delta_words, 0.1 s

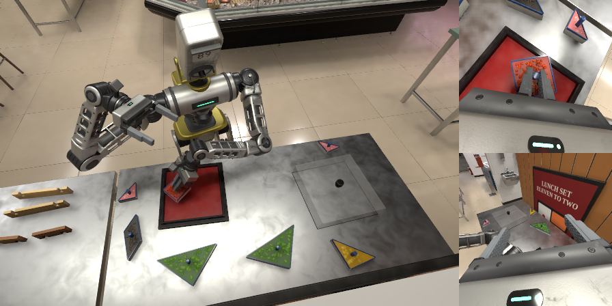R -197 475 427, 87 26 -41, -37 -20 -91, 110. L -235 834 428, -53 79 -31, -50 0 87, 13. Base. Camera 1782, -1 81 58, 100 1 0

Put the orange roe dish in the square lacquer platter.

R right 0 L right 1 down 10 tipaway 0 close 13 B500500500
